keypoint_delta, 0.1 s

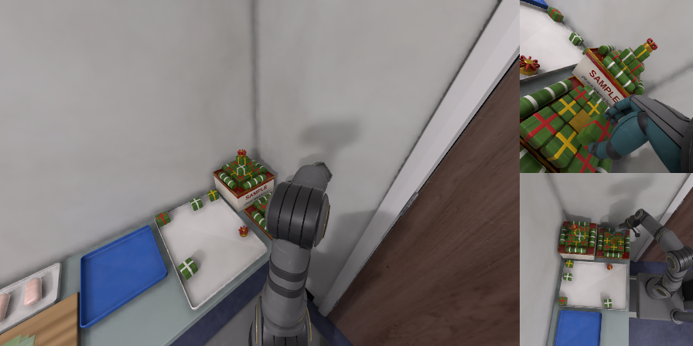R 110 519 515, 0 100 0, -65 0 76, 37, tips 13 14 104, 17 63 105, 3 64 105. Base. Camera 620, 0 59 80, 100 0 0

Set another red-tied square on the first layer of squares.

R502500500491501511511501488t501516497i500490498m500494499 B500500500
